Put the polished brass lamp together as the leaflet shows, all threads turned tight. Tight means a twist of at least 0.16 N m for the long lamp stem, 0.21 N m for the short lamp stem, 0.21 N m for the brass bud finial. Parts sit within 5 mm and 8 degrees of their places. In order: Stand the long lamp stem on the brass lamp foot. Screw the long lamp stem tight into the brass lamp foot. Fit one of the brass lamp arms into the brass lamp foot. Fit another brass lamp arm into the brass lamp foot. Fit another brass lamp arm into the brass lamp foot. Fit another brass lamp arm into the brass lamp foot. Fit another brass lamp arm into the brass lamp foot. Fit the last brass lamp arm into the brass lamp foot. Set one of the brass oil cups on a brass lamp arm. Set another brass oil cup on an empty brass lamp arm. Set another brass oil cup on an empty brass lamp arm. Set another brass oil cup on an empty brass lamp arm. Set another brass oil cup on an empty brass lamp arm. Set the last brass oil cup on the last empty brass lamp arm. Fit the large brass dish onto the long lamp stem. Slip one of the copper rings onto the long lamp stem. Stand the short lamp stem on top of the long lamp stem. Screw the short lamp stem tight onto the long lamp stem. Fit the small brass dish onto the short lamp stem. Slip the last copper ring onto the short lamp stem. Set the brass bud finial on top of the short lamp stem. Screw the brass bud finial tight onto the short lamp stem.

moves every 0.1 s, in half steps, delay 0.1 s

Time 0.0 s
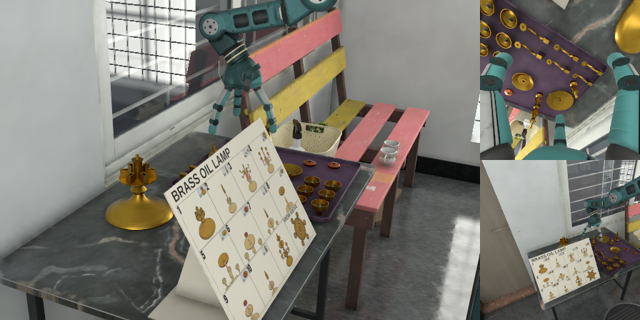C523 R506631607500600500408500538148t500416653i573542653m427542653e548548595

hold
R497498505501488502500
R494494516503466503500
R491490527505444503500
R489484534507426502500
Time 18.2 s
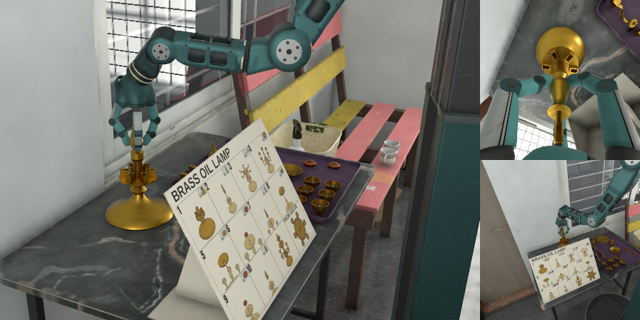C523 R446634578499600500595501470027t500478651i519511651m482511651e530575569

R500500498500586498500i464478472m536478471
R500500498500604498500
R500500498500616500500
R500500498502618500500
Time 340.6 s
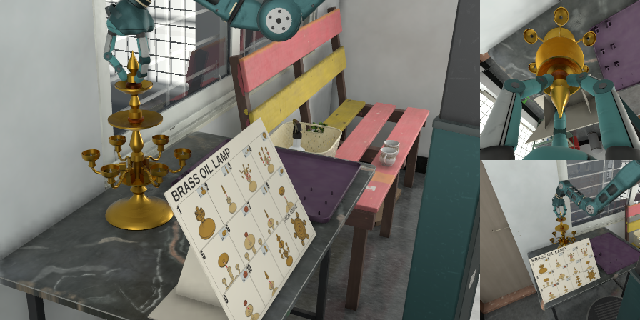C523 R446594578501600501599499513023t500480652i517510652m482510652e525561575

Rt500510496i490493495m509494496
Rt500508497i493494496m507495497
Rt500503499i497498499m502498499
Rt500499500i501500500m500500499
Rm499500500
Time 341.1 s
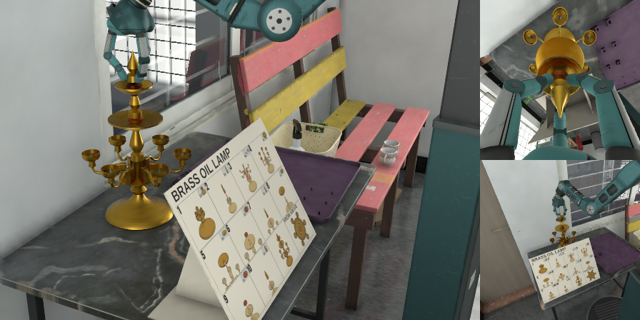C523 R446594578500600500599500512025t500479653i518510653m481511652e525561575

R500500500500494500500t500498500i501501500m499501500
R500500500500470500500i502501500m498501500
R501500502502442499500t500495500i505503500m495503500
R501500502501412497500i505503499
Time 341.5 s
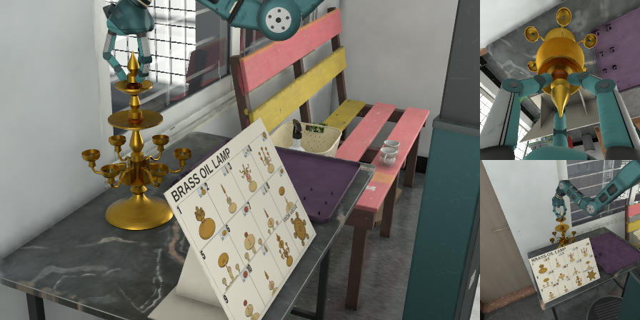C523 R446594578500600501596499527030t500477653i520512653m480512652e525560576

R500500500499392498500i503502499m498501500
R500500500498382501500i501501500
R500502500498380501500
R499500503499380498500
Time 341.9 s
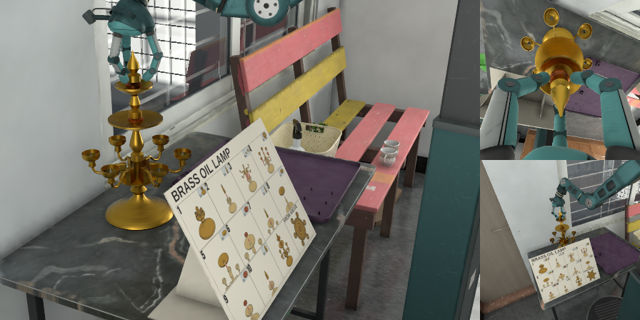C523 R446594578500600502548498588038t500473653i524514652m476514652e519554581

R500498500499384498500
R499498498497402499500
R499500498498420501500
R500498500500440500500
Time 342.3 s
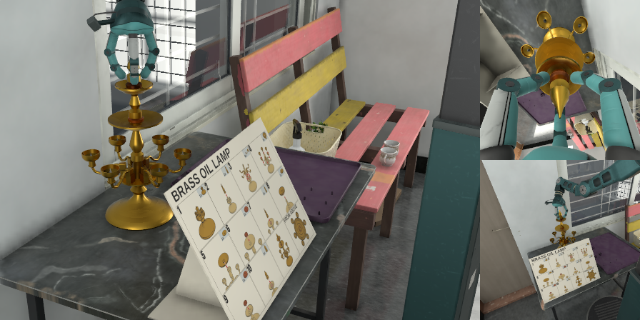C523 R446594578499600501471499596038t500473653i524514653m477513652e508538583

R502498499500468500500
hold
hold
hold
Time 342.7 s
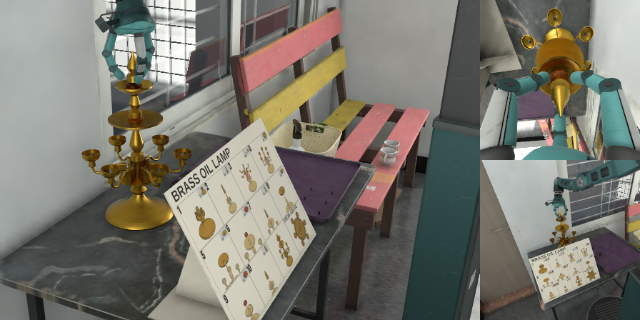C523 R446594578499600500452499588038t500473653i524514653m477513652e503528583

Rt500506499i496498500m504498500
Ri491495500m508495500
R501500502500502500500t500506500i495497500m504498500
R501500502500508500500t500505500i495497500m504498500
R500502500500530500500t500502499i496498498m503498498
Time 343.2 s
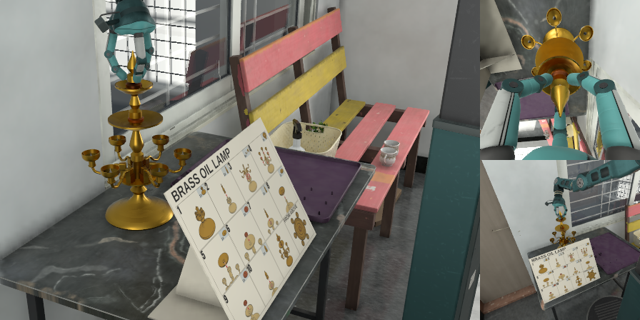C523 R446594578499600500453499588027t500478653i519511653m481511653e504529583

R500502500500558500500t500506497i490494495m510494496
R501500502500588500500t500511494i484491491m516491491
R501500502500608500500t500512494i484491491m517490491
R502500499500618500500
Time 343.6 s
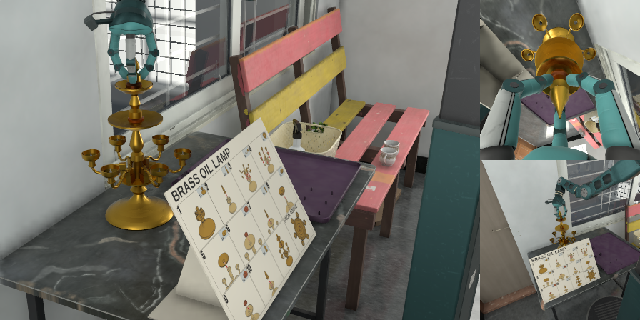C523 R446594578499600501502499600024t500480652i517510652m483510652e510541583

R502498499500620500500m515491492
R502498499500618500500
R499498498500616500500t500512495
R499498498501608502500
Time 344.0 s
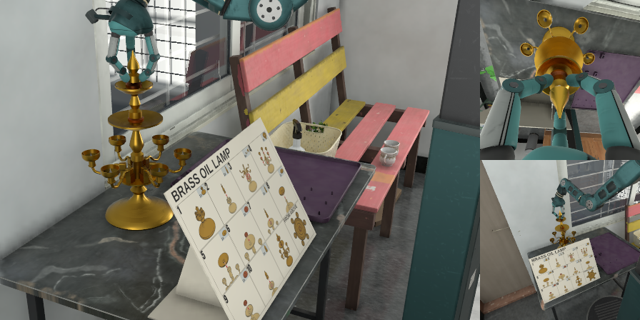C523 R446594578501600501578498562023t500480652i517510652m483510652e521556580

R499498498501594502500
R499498498501556502500
R499498498501520502500
hold
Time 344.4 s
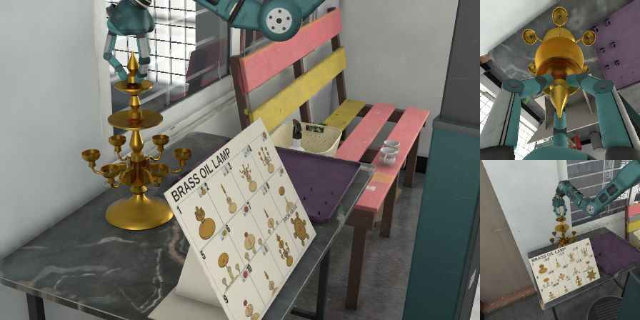C523 R447594578501600501599499512023t500480652i517510652m483510652e525561575

hold
Rt500509496i489493494m511493494
Rt500503499i496498499m504498499
R500498500500498500500t500499500i501500500m499500500
R500498500500492500500t500499500
R500500500499470498500t500498499i501501499m499501499
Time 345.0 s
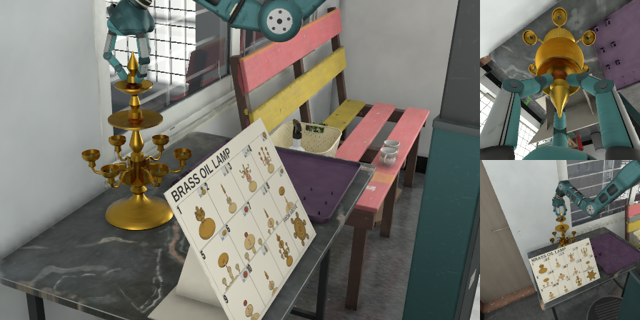C523 R446594578500600501599499512026t500479652i518510652m482511652e525561575

R500500500499442498500t500498499i502501499m498501499
R501500502500412500500t500496500i503502500m496502500
R501500502500392500500
R501500502499384498500i503502500
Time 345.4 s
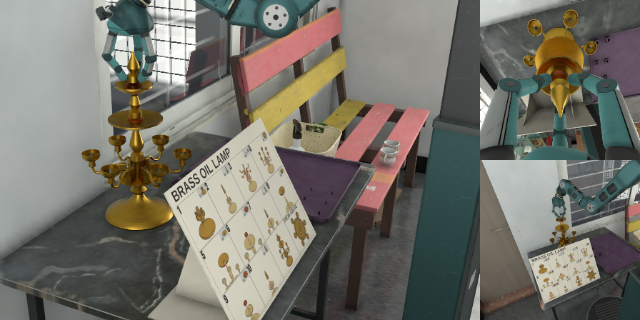C523 R446594578501600502586499550031t500476651i520512652m480512652e523559578

R500500500497380499500i502501500
R498500501497380499500m499501500
R498500501500384500500t500499500
R500498500500402500500
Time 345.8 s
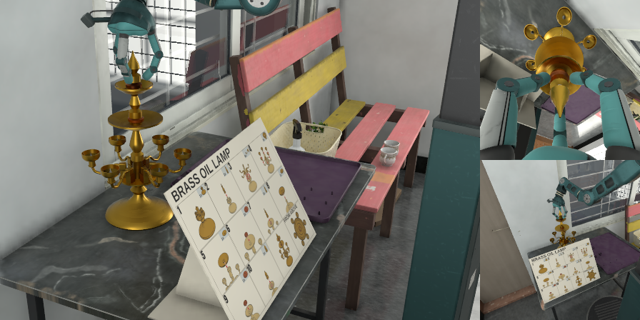C523 R446594578500600501516499599036t500474652i523513652m477513652e514547583

R499498498497420499500
R499498498499440498500
R502498499500468500500
hold
